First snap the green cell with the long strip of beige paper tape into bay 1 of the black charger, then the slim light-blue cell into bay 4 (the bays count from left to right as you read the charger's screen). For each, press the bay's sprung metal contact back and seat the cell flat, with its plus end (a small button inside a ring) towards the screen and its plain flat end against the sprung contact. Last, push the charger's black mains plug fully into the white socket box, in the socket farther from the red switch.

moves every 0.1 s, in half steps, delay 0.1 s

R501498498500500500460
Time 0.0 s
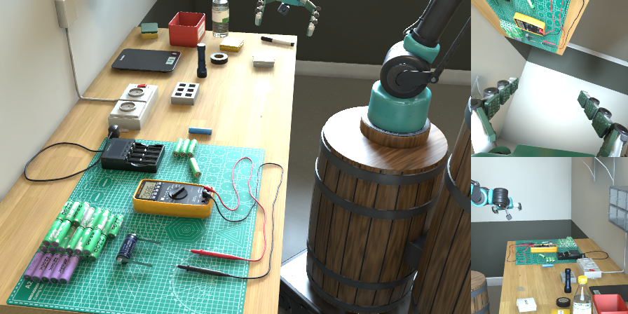C534 R529624568478540411597513481116

R490512494507488514460
R470532483518470538460
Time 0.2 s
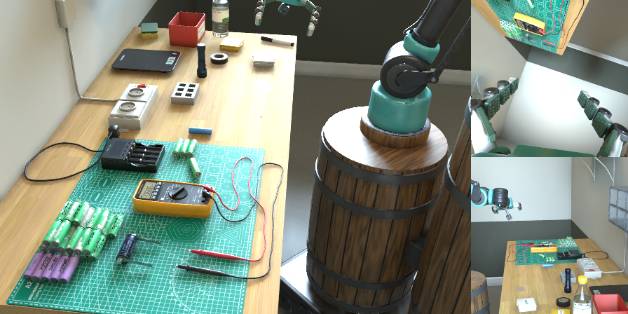C534 R528625567479541411597517485116

R459544476524456551500
R457548475526452555500
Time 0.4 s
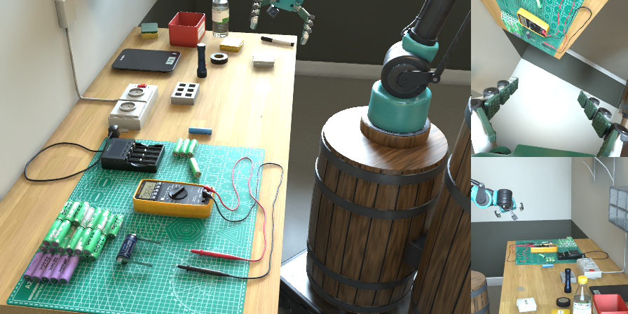C534 R524630564485545412593537503113

R456550476524452556460
R456548476522452555460
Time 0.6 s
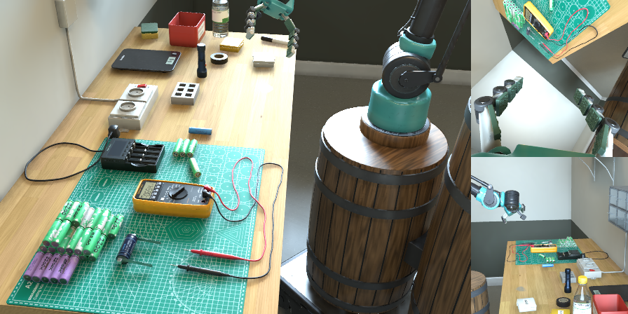C534 R519636562491550414581554523090

R457548475522452555460
R457548475521450556464
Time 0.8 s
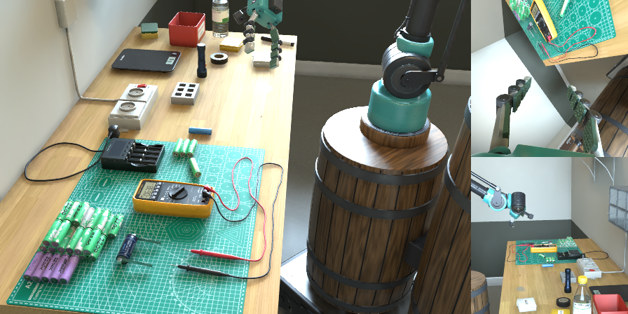C534 R514641559496555417562567541076

R456548476518448554500
R456548476516448553500
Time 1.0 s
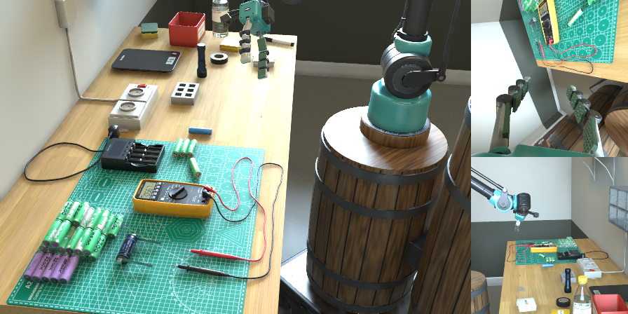C534 R509647556500560420538574555076

R459548476515448555500
R459548476513446554500
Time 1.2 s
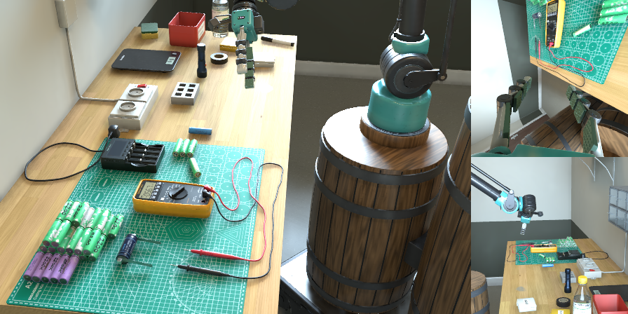C534 R504652553503564423510576564067

R456548476514444552500
R456548476512442551500
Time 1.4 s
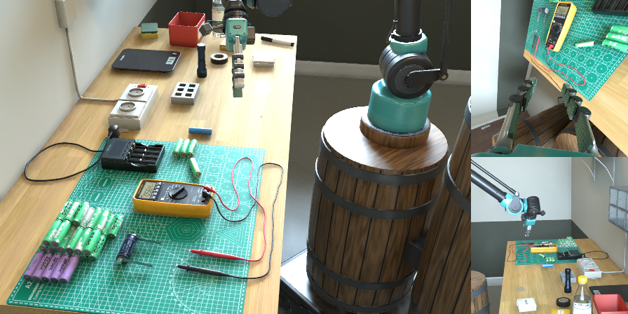C534 R499658551506569428481572567041

R456548476511442550500
R456548476509442549500
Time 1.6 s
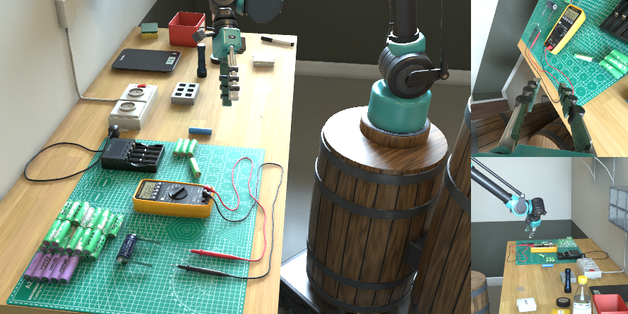C534 R494664548509573432454564562040

R456546476509440549500
R459546476510438547500
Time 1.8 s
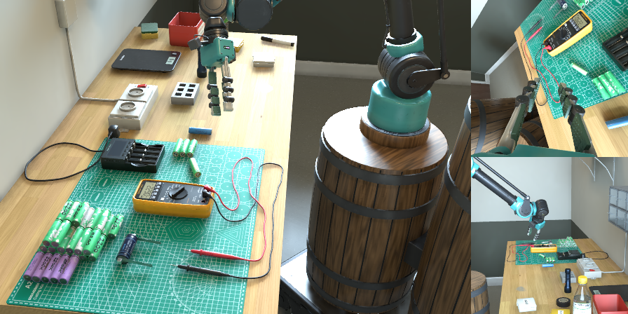C534 R489669545510576436430551550040

R459548476509438546500
R457548475507436545500
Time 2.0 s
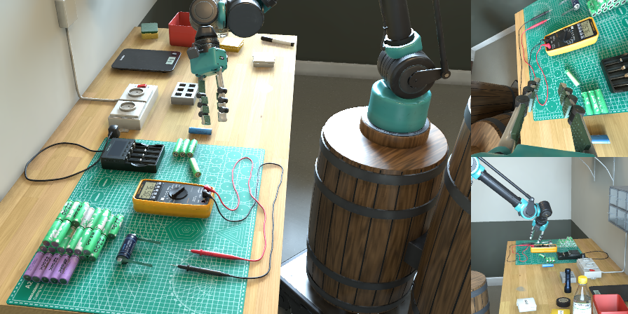C534 R485675542512580441413537533040

R459550471506436542500
R463552465507436540500
